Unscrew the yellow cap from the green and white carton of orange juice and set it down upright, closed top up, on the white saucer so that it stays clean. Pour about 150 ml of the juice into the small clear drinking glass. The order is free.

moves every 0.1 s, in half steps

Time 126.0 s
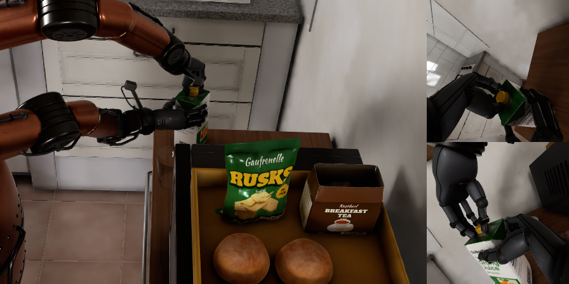C543 R506749545550519584587488451058t516504605i517575605m503575605r491575602e439699464 L507740548504600502448504414015t504474603i520447606m505446606r489453602e448649483

hold
Rt502545488i499474497 L495504504
L495504506
L493504505
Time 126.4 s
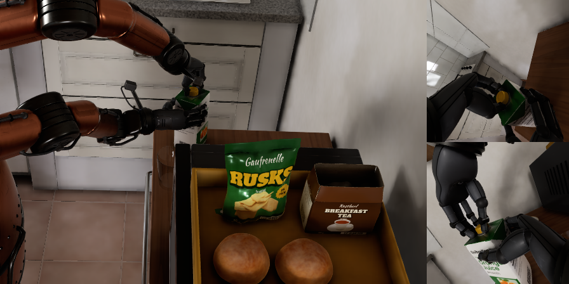C543 R506749545550519584587488451059t516504605i517575605m503575605r491575602e439699464 L507740548504600502448504414015t504474603i520447606m505446606r489453602e448649483

Rt502544489i499475497m500485498r499494500 L493504505
Rt502547486i499473496m500484497
L495504506
hold
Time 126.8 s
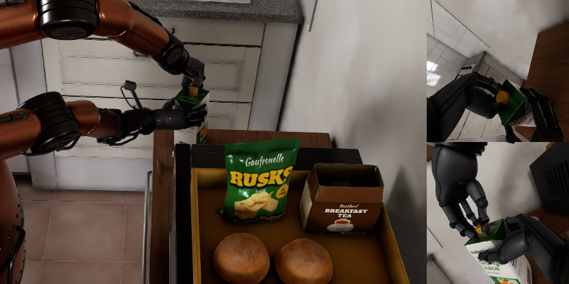C543 R506749545550519585587488452058t516504605i517575605m503575605r491575602e439699464 L507740548504600502448504414015t504474603i520447606m505446606r489453602e448648483

hold
L495504506499494502500
L495504506499490502500
L495504504499490502500
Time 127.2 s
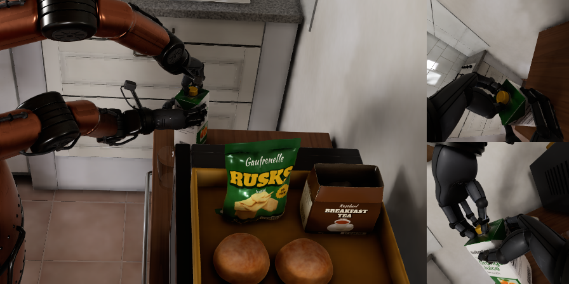C543 R506749545550519585587488452059t515504605i517575605m503575605r491575602e439699464 L506740548504600502450504413015t504474603i520447606m505446606r489453602e448649482

Rt503548486r500493500 L495504504500490500500
hold
hold
Rt503546487i499474497
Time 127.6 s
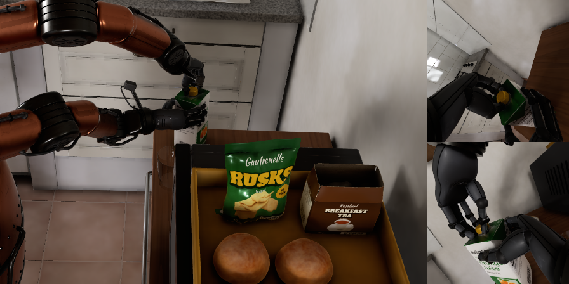C543 R506749545550519585587488452059t516504605i517575605m503575605r491575602e439699464 L506740548504600502453504412014t504474603i521447606m504446605r489453602e449651480

hold
Rt503544489i499475497m500485498r499494500
Rt504547486i499473496m500484497 L495504504499492502500
L493504505499490502500e505522478
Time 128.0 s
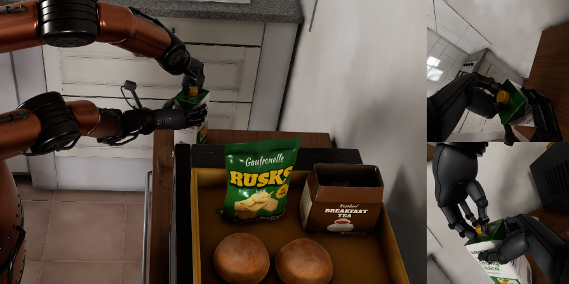C543 R506749545550519585587488452059t516504605i517575605m503575605r491575602e439699464 L506740548504600502454504411014t504474603i521447606m504447605r489453602e449651480

L494504504499490502500e505524478
L494504504499490502500
hold
hold
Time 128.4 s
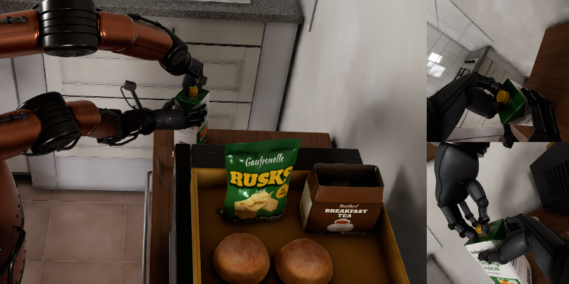C543 R506749545550519585587488452059t516504605i517575605m503575605r491575602e439699464 L506740548504600502457503410014t504473602i521447606m504447605r489453602e449654477

L498504504t517468485i495524489m500512495
L502504501t507489498i498508498m500504499
L504504500t500501500i500499500m500499500r500499500
Rt503545488i500474497m500485498 L504504500t501503500i499496500m500497500r500496500
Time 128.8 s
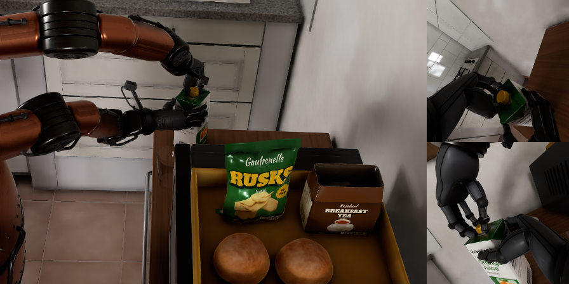C543 R506750545550519584586488451058t517504605i517575605m503575605r490575602e439699464 L507740548504600502458503409015t503474603i522446606m504446606r489453602e450655476

L502504501500510500500t501505500i500494500m500495500r500494500
Rt501543489i500475497 L502504501500524500500t506511501i499490499m500491500r500487500
L499502502498528499500t509512502i497494500m500494500r500488500
L500502500498530499500t511511502
